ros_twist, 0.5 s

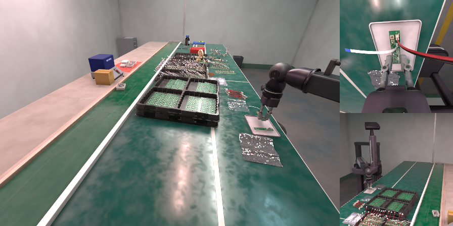R 567 432 44, 0 1 -100, 3 -100 -1, 17. Camera -89 738 420, 84 13 -52, 17 -99 2

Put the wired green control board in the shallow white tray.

twist: {linear: {x: 0.000, y: 0.000, z: -0.049}, angular: {x: 0.00, y: 0.00, z: 0.00}}
gripper: {position: 0.000}
